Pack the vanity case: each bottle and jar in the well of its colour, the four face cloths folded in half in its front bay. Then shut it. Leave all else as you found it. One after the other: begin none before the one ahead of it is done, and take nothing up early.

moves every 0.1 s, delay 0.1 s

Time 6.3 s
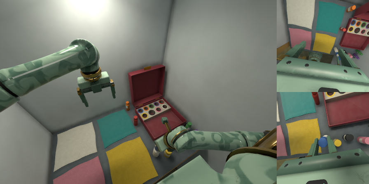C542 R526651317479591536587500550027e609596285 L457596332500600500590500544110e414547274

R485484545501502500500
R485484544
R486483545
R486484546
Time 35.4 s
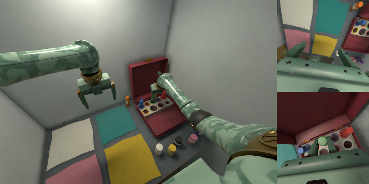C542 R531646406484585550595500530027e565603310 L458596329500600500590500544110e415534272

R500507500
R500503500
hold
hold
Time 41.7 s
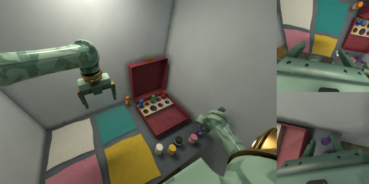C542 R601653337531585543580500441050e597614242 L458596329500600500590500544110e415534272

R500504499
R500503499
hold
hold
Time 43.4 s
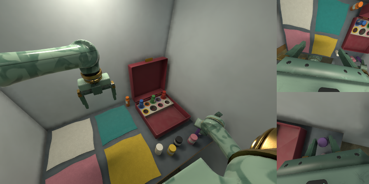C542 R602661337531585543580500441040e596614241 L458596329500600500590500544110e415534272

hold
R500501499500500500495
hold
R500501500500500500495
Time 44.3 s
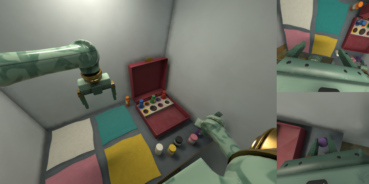C542 R602661337531585543580500441029e596614241 L458596329500600500590500544110e415534272

R499485500e504497502
R499479500
R499475499500500499495
R498473499
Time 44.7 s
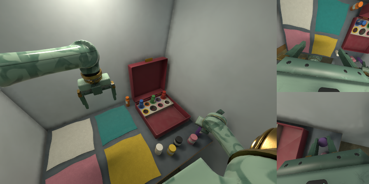C542 R601653336531585543580500441027e597613242 L458596329500600500590500544110e415534272

R498474501
R496475504
R493479509500499500500
R489485513500498500500
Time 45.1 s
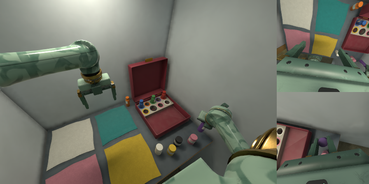C542 R600642337532585543581500441027e596615246 L458596329500600500590500544110e415534272

R486491518500494500500e504500521
R483496522500489500500
R478498529500486500500
R472498536500485501500
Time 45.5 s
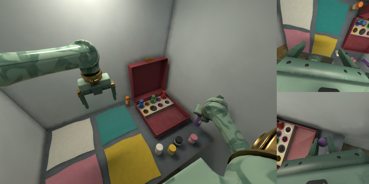C542 R593638346527585546587499451027e597614256 L458596329500600500590500544110e415534272

R468497540500485501500
R467497540501485500500
R468497540501484500500
R468497540500484501500
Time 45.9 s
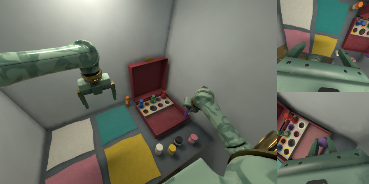C542 R580637363516585550596499471027e596613273 L458596329500600500590500544110e415534272

R468497540500484501500
R467497540501484501500
R467496540501484501500
R468496539501485500500
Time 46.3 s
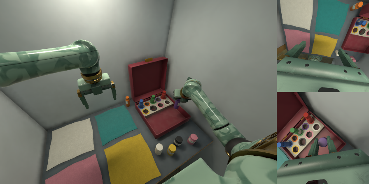C542 R566635381503585552600500494027e590609290 L458596329500600500590500544110e415534272

R469497537501486500500
R472497534501486501500
R479498524501487501500
R487499514501489500500
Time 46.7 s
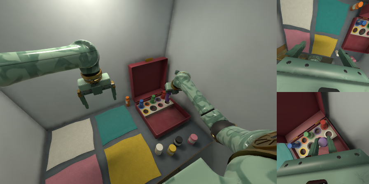C542 R554634396492585552599500515027e583604302 L458596329500600500590500544110e415534272

R489501512500493500500
R488502515
R488506517
R489508517
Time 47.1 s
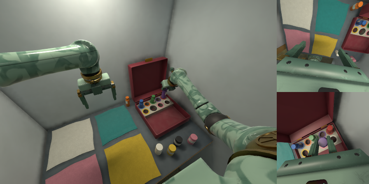C542 R548634403488585551597500524027e577601308 L458596329500600500590500544110e415534272

R491511516501500500500
R492513515
R494514512
R495515509
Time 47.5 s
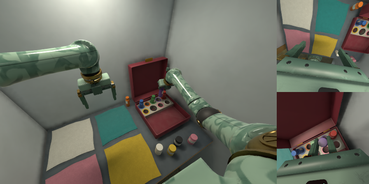C542 R545639410488585551597500524027e570599312 L458596329500600500590500544110e415534272

R497516505
R499516501
R500513500
R500510500
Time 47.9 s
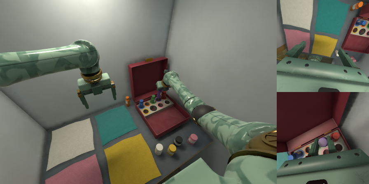C542 R544646412488585551597500524027e568598313 L458596329500600500590500544110e415534272

R500506499
R500504499
hold
hold
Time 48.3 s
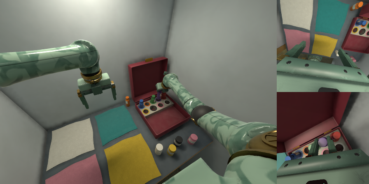C542 R544648412488585551597500523027e567599313 L458596329500600500590500544110e415534272

hold
R500503500
R500505500
R500506500
R500506500
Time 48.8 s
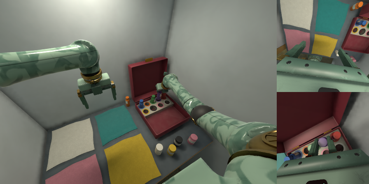C542 R544649412488585551597500523027e567599313 L458596329500600500590500544110e415534272

R499506500
R499506500
R500506499
R500506499
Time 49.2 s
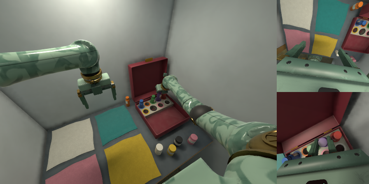C542 R544652412488585551597500523027e566599313 L458596329500600500590500544110e415534272

R500507499
R500509500
R500511500
R500511500
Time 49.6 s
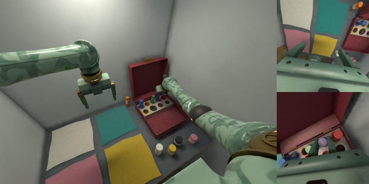C542 R543655412488585551597500523027e565599314 L458596329500600500590500544110e415534272

R501510499
R501509499
R500506499
hold
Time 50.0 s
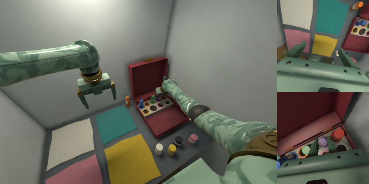C542 R544659412488585551597500523027e564598314 L458596329500600500590500544110e415534272

hold
R500501500500500500515
R500500500
hold
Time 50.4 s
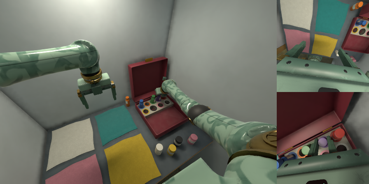C542 R544659412488585552597499523042e564598314 L458596329500600500590500544110e415534272

hold
hold
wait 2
R500496498
R501491497
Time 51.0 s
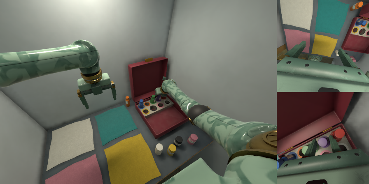C542 R544658412488585552597500523042e564599313 L458596329500600500590500544110e415534272

R501486495
R501482493
R500483489
R499486486
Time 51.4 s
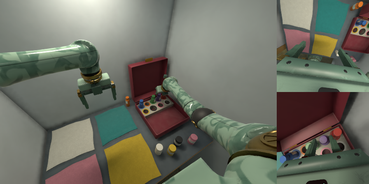C542 R544651409488585552597499523042e569601310 L458596329500600500590500544110e415534272

R498492485499502500500
R497497485499505501503
R496501481499508501500
R495503474499511500500
